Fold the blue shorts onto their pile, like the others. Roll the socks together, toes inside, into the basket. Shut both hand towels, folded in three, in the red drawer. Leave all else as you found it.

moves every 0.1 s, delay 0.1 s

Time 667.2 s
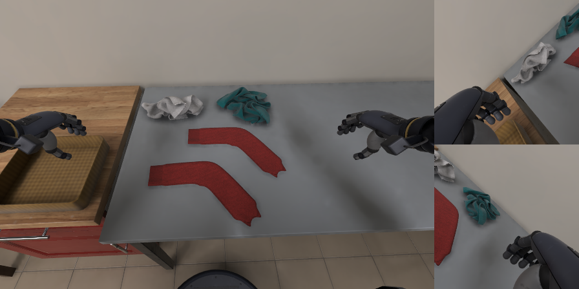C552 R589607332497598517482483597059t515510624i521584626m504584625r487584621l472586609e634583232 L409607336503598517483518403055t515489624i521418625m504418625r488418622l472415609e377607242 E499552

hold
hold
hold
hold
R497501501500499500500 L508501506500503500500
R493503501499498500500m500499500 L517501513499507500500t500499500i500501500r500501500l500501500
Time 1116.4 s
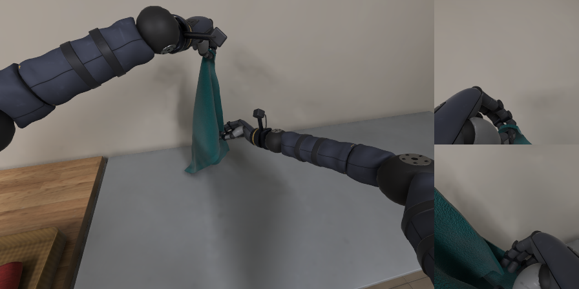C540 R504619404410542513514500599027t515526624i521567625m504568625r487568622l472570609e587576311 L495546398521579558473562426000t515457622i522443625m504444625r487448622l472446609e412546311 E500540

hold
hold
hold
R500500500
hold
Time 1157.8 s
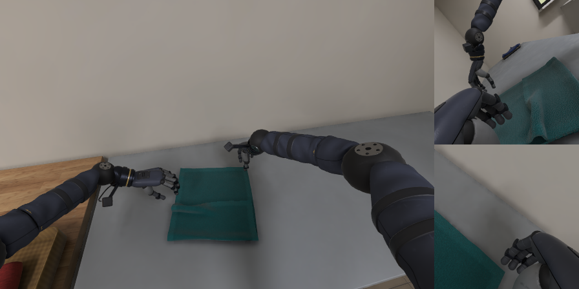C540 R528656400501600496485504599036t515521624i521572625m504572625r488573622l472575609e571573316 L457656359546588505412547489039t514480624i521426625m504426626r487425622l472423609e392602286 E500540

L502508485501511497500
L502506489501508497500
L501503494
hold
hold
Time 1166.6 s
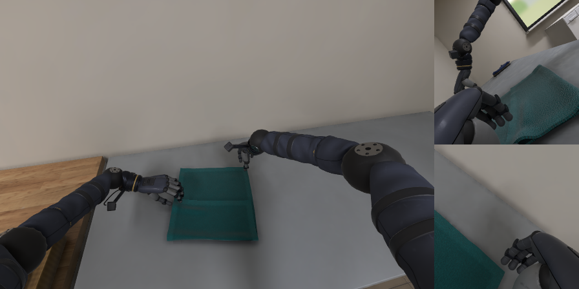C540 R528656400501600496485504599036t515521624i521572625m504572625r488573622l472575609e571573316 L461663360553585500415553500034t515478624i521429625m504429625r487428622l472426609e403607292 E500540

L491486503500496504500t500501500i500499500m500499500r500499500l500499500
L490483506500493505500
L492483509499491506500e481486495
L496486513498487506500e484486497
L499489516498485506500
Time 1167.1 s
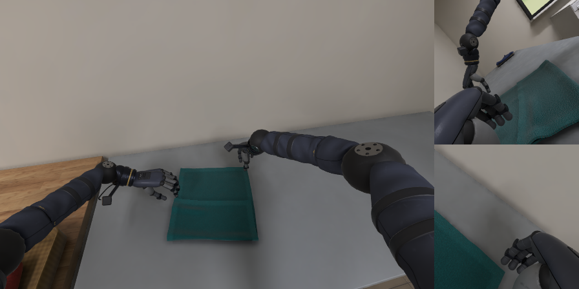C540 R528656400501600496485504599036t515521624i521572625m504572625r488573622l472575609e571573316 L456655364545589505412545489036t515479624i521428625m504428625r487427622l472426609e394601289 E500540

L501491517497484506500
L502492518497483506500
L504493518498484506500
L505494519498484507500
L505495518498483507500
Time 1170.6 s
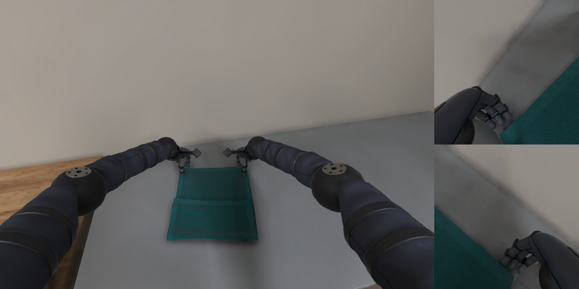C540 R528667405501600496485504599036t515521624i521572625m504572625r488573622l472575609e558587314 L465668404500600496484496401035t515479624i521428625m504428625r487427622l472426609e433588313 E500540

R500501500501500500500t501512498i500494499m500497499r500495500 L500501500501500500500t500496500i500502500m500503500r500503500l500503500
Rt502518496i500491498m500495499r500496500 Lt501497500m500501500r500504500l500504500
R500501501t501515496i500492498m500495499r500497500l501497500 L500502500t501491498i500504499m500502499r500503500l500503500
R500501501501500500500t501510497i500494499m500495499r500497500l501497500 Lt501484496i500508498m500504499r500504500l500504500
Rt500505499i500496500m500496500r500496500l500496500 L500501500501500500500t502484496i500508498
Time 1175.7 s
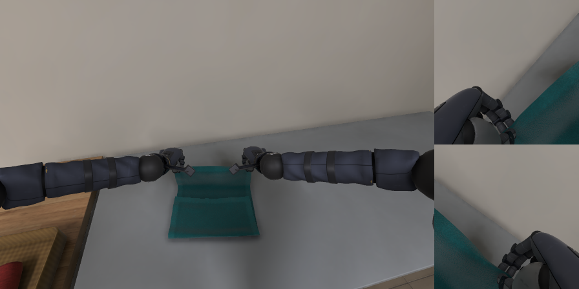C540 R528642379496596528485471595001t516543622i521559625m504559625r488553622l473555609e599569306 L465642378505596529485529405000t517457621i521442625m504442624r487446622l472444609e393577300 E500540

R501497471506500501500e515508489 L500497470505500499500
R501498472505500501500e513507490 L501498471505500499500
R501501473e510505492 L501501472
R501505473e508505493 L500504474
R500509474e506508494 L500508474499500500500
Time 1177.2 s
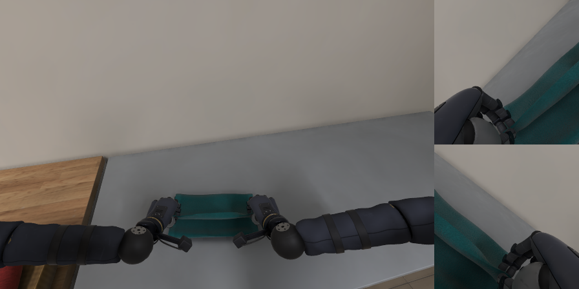C540 R529658340495596529485471594001t516543622i521559625m504559625r488553622l473555609e607584296 L466658338505596529485529406000t517457621i521442625m504442624r487446622l472444609e385590287 E500540

R501512492499500500500 L500511493
R501507496 L500507495499500500500
R500502499
hold
hold
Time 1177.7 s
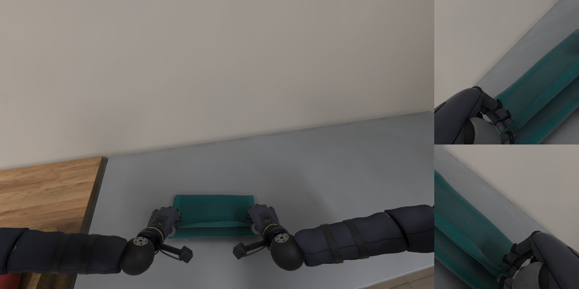C540 R529662337496596528485472595002t516543622i521559625m504559625r488553622l473555609e607586296 L466662335504596527485528405000t517457621i521442625m504442624r487446622l472444609e386592287 E500540

hold
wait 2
R500500499498500500500t500508497i500491497m500496498r500501500l500501500 L500500499498500500500t500494498i500507498m500503499l500499500
R500500498496500499500t499500500i500496498m500499499r500505500l500504500 L500500498496500501500t499501500i500502499m500499500r500496500l500495500
R501500498493500499500t499490502i500503500m500505500r500508500l501507500 L500500498494500501500t499511502i500496500m500494501r500492500l500494500
R501500498491500499500t498489502m500504500r500509500l500509500 L500500498492500501500t498512503m500495501r500491500l500492500
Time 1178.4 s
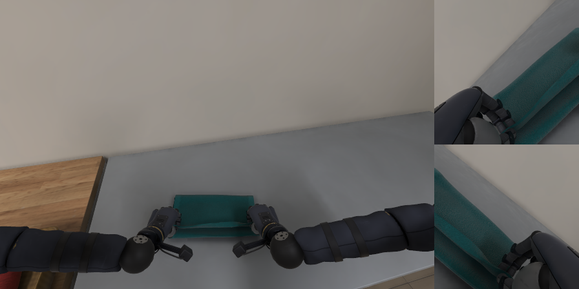C540 R529662337497597523485476596003t516541622i521559625m504559625r488556622l473558609e607585296 L466662334504597523485523404001t516458622i521441625m504441625r487444622l472442609e386591287 E500540

R500499497490500498500t499484502i500510500m500509500r500509500l500510500e498488506 L500499498490500502500t499516503i500490501m500492501r500491500l500490500
R500499496490500498500t500492501i500504500m500503500r500505500l499505500 L500499497489500502500t500508501i500495501m500496500r500495500l500494500
R500500496489500498500t500492500i500507500m500507500r500508500l500508500 L500499496489500501500t500508500i500493500m500493500r500492500l500492500
R500499495489500498500t500497500i500503500m500503500r500504500l500504500 L500499495489500501500t500502500i500499500m500498500r500497500l500497500
R500498494490500498500t500494500i500506500m500506500r500507500l500507500e497488506 L500498493489500502500t500506500i500494500m500494500r500494500l500493500
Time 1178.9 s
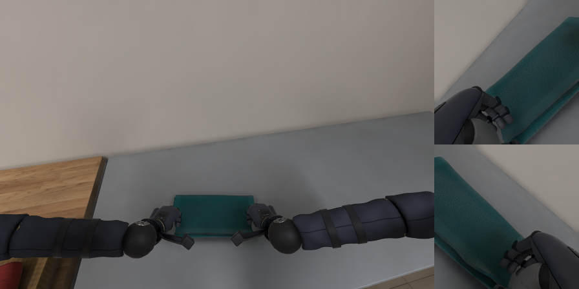C540 R529662334500600504485496599028t515525624i521568625m504568625r488569622l472571609e606579299 L466662332501600504485504401028t515475625i521432625m504431625r487431622l472429609e387586290 E500540

R500498492491500499500t500497500i500503500m500503500r500503500l500503500e498488505 L500498492491500502500t500503500i500497500m500497500r500498500l500497500
R501498490494500499500t500496500i500504500m500504500r500504500l500504500 L500498490494501501500t500505500i500495500m500495500r500495500l500495500
R500498488496500499500 L499498488497501501500e499495501
R500497487 L499497487498500500500
R500496488 L500496488
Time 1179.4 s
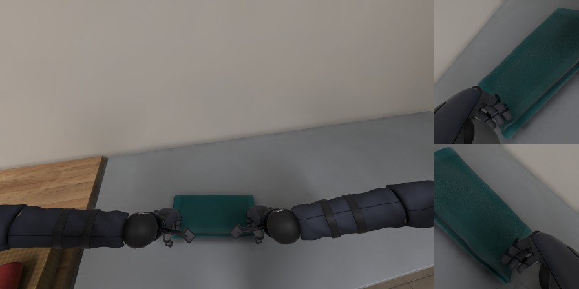C540 R529661328502600491485509598039t515520624i521574625m504574625r488575622l472576609e606576300 L465661326499600492484492402039t515480625i521426625m504426625r487425622l472423609e386583292 E500540

R500495489 L500495488
R501494489 L500494489t500501500i500499500m500499500
R504492493502499501500 L496491493502502500500
R507489498505499501500 L492488498504505500500t500503500i500497500m500498500r500498500l500498500
R511484499508499501500 L489485500506508499500t500502500i500498500
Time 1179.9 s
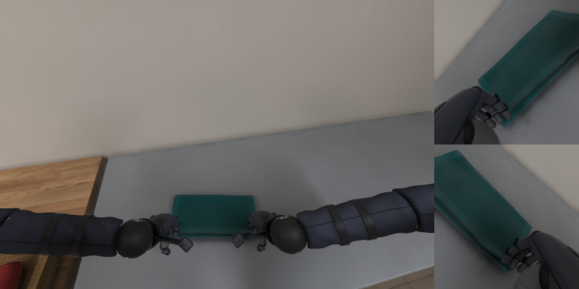C540 R531658323501600494484506598040t515520624i521574625m504574625r488575622l472576609e609575297 L464657321499600493482493402041t515481625i521425625m504425625r487425622l472423609e383581288 E500540

R515480500510498502500e519491483 L487483502507511498500t500503500i500497500m500497500r500496500l500496500
R517480501508498502500 L487485504505513498500
R516481502506498501500 L490488507504514498500t500503500i500497500m500497500r500497500l500497500
R516482503505498501500 L491491509503514498500
R516483504505498501500 L491492511503514498500t500503500i500497500m500497500r500497500l500497500
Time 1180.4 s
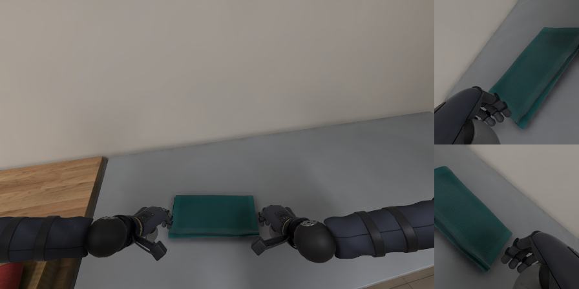C540 R539648325498600508481491598040t515520624i521574625m504574625r488575622l472577609e620570287 L458650324502600503460504409049t515485625i521421625m504421625r487420622l472418610e373574278 E500540

R516484504504498501500 L492494512503515498500t500503500
R516484503504498501500 L492495514504515498500t501503500i500497500m500497500r500497500l501497500
R515485503505498501500 L492495516504514497500t501503500e497486497
R514487504505498501500 L493496516503513497500i500497500m500498500r500498500l500498500e500485502
R512491503504499501500 L495498514502511498500t500502500e502488505
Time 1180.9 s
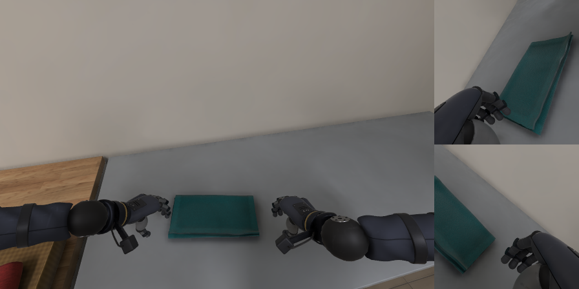C540 R547638327496598517477482596040t515520624i521574625m504574625r488575622l472577609e629566274 L454647332508599508437511424057t515489625i521417625m504417625r487417622l473414610e371566275 E500540

R508494502 L497499510502507499500i500499500m500499500e502490505
R504497501501500500500 L498499505501503500500e501494503
L499500501500501500500
hold
hold
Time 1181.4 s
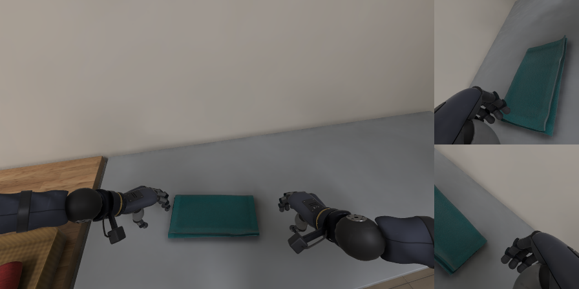C540 R550636328495598520477479595040t515520624i521574625m504574625r488575622l472577609e631565271 L453646335510599509430514430060t515491625i521416625m504416625r487416622l472413609e371563276 E500540

R502498500501499500500e501496498 L501501502500503500500m500499500r500499500
R505496500502499501500 L503502504500506500500t500501500i500499500m500498500r500498500l500499500
R509494499503500501500 L505503507500510500500
R511492499503499501500 L506504508500513500500e519478526
R508494500502499501500 L504502507i500499500e511488515
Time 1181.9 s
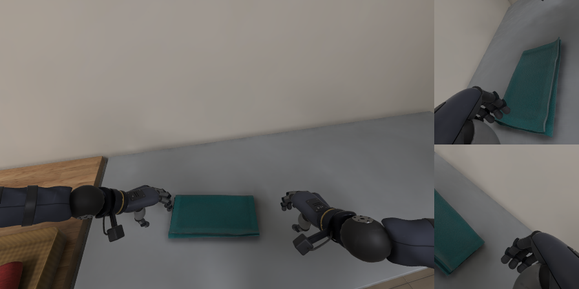C540 R553634328494597524476476594040t515520624i521574625m504574625r488575622l472577609e633564265 L454647337511599508422514439061t515491625i521415625m504414625r487414622l472412609e377556284 E500540

L501500503500502500500e500504500
R499499499 Le494513493
Le492516491
Le493517489
Le494518490
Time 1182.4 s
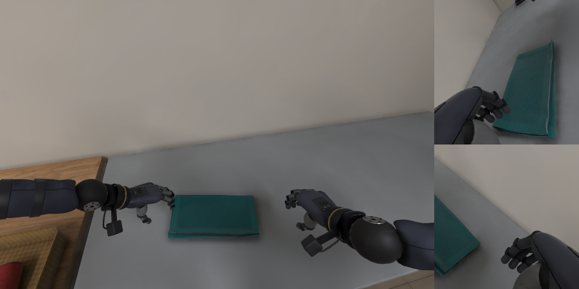C540 R554633328493597525475474593040t515520624i521574625m504574625r488575622l472577609e634564264 L455648339512599508419514442062t515492625i521414626m504414625r487414622l472412609e375563282 E500540

Le494519489
Le495520489
Le496518490
Le497516491
R501499500 L500501501501501500500t500502500i500499500m500499500r500499500l501499500e499514494
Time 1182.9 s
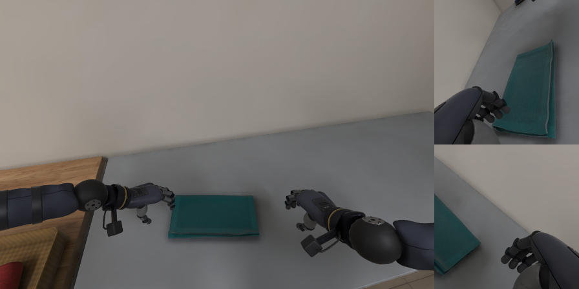C540 R554633328493597525475474594040t515520624i521574625m504574625r488575622l472577609e634564264 L455648339512599508419514442062t515492625i521414625m504414625r487414622l472412609e372573276 E500540

R507496500502500500500 L504503504500506500500e503509503
R512491499504499501500 L507506507500512500500t500502500i500498500m500498500r500498500l500499500e508506512
R514489499504499501500 L509507508500515500500l500499500
R515489499504499501500 L509507507500515500500t500502500i500498500m500498500r500498500l500498499
R515489500504499501500 L509508506500515500500
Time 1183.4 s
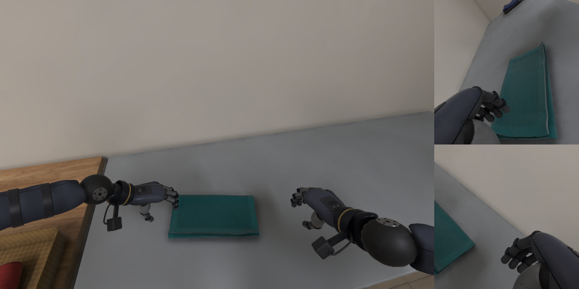C540 R559629327492595529475469592040t515520624i521574625m504574625r488575622l472577609e637563253 L458650341513599505410514458066t515494625i521412626m504412625r487412622l472411609e376577281 E500540

R515489500505499502500 L510509505501515500500t500502500r500498500l500498499
R515489499505498502500 L511511504501515501500i500499500m500499500
R516488499505498501500 L511511504500515501500m500499500l499495499
R517488499505498501500 L512512504500515501500t500501500i500499500
R516489500504499502500 L511513504500514501500i500499500m500499500
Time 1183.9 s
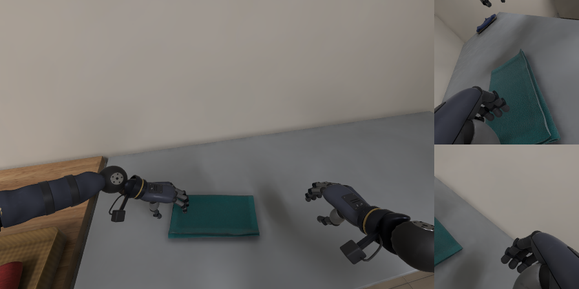C540 R568622327489592538473461588040t515520624i521574625m504574625r488575622l472577609e638564236 L464656344513599502402513485070t515495625i521411626m504411625r487410622l473410609e384585289 E500540

R513491500503499502500 L509511503500511500500
R509493500502499501500 L506507502500507500500
R504496499 L503504501500504500500
R501499500501500500500
R500500500
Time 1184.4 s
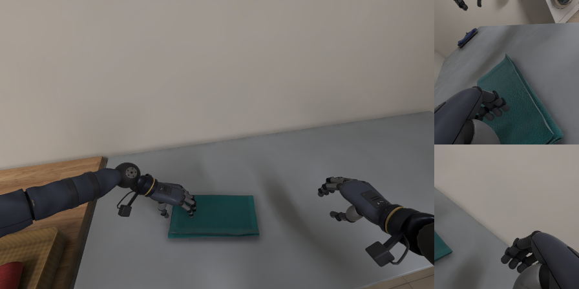C540 R573619327486590542472456586040t515520624i521574625m504574625r488575622l472577609e638564229 L467660345513599500401513501071t515496625i521410626m504410625r487410622l472408608e390589292 E500540

hold
hold
hold
L500502500
L501504500
L502507500
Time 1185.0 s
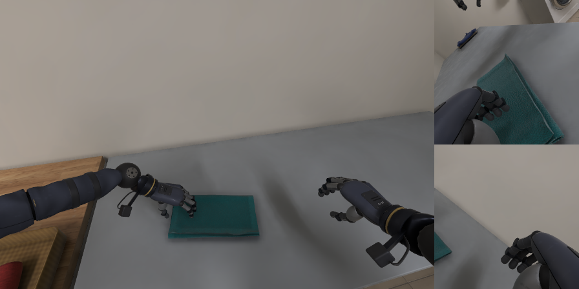C540 R573619327486590542472456585040t515520624i521574625m504574625r488575622l472577609e638564229 L467661345513599500401513500071t515496625i521410626m504410625r487410622l472408608e390589292 E500540

L502510500
L502511500e504502503
L502510500e504501503
L502508500e503503501
L502506499t500498500i500502500m500502500r501502500l500502501e502504499
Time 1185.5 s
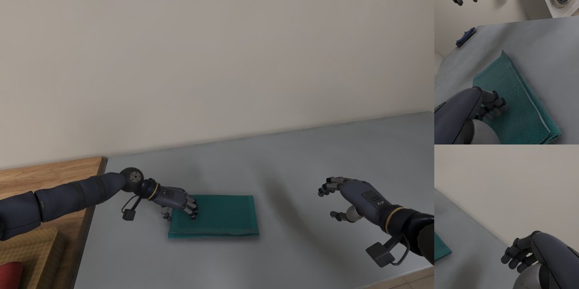C540 R573619327486590542472456585040t515520624i521574625m504574625r488575622l472577609e638564229 L469666345513599500401513500071t515496625i521410626m504410625r487410622l472408608e392591293 E500540

L501503500t500493500i500503500r501505500l500505501
Lt501484500i499508500m500504500r500505500l500505501
L501502500500500499500t501477498i499512500m500507499r500504500l500504500
Lt501480497i500512499m500508499r500505500l500504500
L501501500500500499500t500486497i500512499m500511499r500509500l500509500
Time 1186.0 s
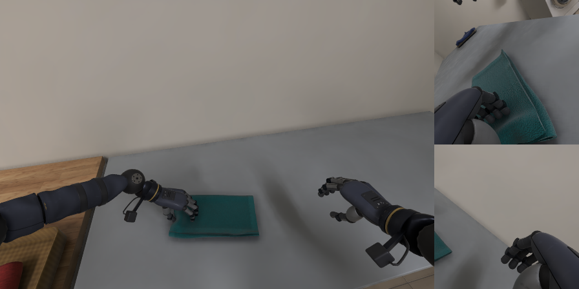C540 R573619327486590542472456585040t515520624i521574625m504574625r488575622l472577609e638564229 L469667345514599500401514500046t516478624i521419626m504416625r488416622l472414609e392592293 E500540

L500501499500500499500t500494499i500509499m500509500r500510500
L500501499500500499500t500501501i500504500m500505501r500505500
L500501500500500499500t499509502i500499501m500500501r500500499l500499500
L500501500500500498500t499513502i500495501m500498501r500497500
L501500500t499508501i500498500m500501500r500499500l500501500
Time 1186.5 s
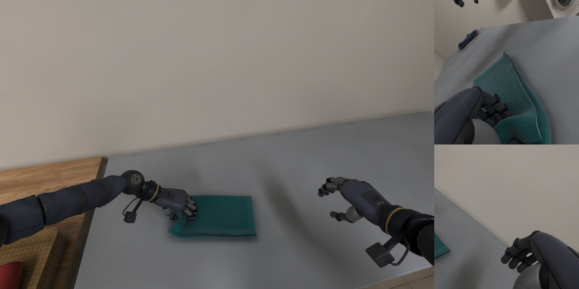C540 R573619327486590542472456585040t515520624i521574625m504574625r488575622l472577609e638564229 L470667345517599500401517500038t515478624i521426626m504423625r488423621l472421609e392593293 E500540

L501501500500500498500r500501500l500501500
L501501500500500498500t500499500i500502500m500504500r500504500l500504500
L501502500500500498500t500493499i500503500m500501500r500506500l500506500
L501502500500500498500t501486498i500506499m500502499
L501502500500500497500t502479495i500510498m500505498r500504500
